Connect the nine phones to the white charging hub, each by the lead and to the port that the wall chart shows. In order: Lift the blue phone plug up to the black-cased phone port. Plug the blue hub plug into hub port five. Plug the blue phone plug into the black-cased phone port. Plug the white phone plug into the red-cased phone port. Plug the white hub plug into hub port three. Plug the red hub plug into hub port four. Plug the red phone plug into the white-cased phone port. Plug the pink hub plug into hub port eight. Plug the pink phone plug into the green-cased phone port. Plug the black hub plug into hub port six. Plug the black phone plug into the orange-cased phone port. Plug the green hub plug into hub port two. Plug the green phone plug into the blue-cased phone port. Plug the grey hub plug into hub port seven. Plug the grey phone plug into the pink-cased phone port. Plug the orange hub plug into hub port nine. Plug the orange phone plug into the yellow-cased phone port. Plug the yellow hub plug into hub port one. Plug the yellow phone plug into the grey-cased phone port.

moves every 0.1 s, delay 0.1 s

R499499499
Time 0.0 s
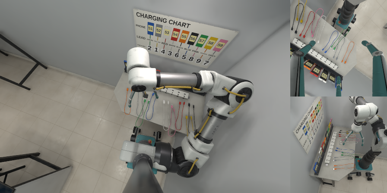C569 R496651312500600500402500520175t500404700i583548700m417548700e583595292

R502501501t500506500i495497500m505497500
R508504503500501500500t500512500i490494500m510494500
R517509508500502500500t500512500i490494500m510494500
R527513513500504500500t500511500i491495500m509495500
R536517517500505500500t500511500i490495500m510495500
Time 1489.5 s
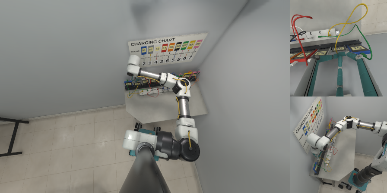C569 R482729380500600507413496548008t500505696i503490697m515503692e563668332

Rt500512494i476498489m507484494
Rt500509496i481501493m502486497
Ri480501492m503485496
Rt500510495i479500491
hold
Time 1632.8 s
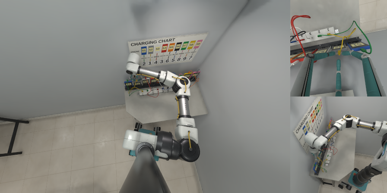C569 R482727383501600507416497554026t500480700i517510699m483510700e561663332

R498474499
R498471498
R499472497
R499475497
R499484497
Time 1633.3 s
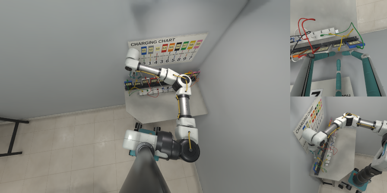C569 R482716383500600507416497554026t500481700i517510699m483510700e560658333

R499491498
hold
hold
hold
Re500496500
Re504480499
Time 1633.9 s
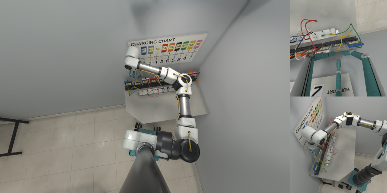C569 R482713382501600507416497554026t500481700i517510699m483510700e560656333

hold
R499499499
hold
hold
hold
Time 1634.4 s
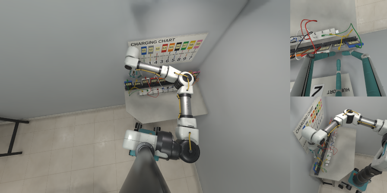C569 R482713382501600507416497554026t500481700i517510699m483510700e561651333

hold
Re498441493
Re481386480
Re458361465
R502498498t500497500i502501500m497502500e455401465
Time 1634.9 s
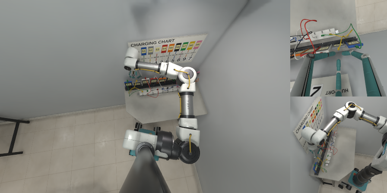C569 R480715382501600506415498553026t500481700i517510699m483509700e559636331

R503493495501502501500t500491500i507504500m492504500e473443474
R503496485t500488500i510506500m490506500e497476487
R506498472t500492500e510481490
R507496460e514477487
R508495449e516474484
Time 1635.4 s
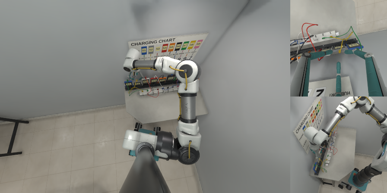C569 R483712376500600507416497554049t500469700i527515699m473515700e550606320

R508496445e516473481
R509499444502500500500e514472479
R510503445504500500500e508470476
R511509446507500499500e500467472
R511514448509500499500e489466469
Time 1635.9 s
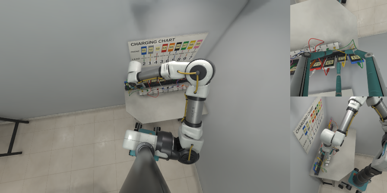C569 R487712354501599511416495554050t500469700i527516699m473516700e556593311

R511518449511500499500
R512522450512500499500e468469465
R512528455513500499500e467481475
R512531461511500499500e472495491
R509530472509500500500e483508507
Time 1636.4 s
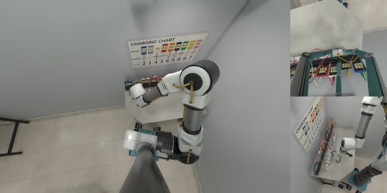C569 R493721335503596529416487552050t500469700i527516699m473516700e545579297

R506524482506500501500e492513515
R499520488506499502500e468503495
R500518489505500501500e434491466
R503517489504500499500e426492459
R504514490503500498500e451500475
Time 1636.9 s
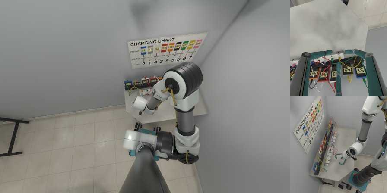C569 R494731328501592538416480550050t500469700i527516699m473516700e531580294

R503509495e482504495
R502504500500500501500e497503502
Re501500502
hold
hold
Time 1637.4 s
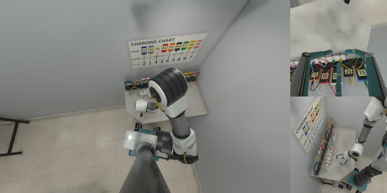C569 R497735327502592540416480550050t500469700i527516699m473516700e519580289

hold
hold
hold
hold
hold
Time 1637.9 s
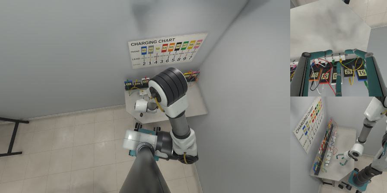C569 R496735327502592540416480550050t500469700i527516699m473516700e519580289

hold
hold
hold
hold
hold
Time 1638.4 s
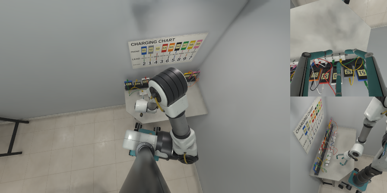C569 R496735327502592540416480550050t500469700i527516699m473516700e519580289

done
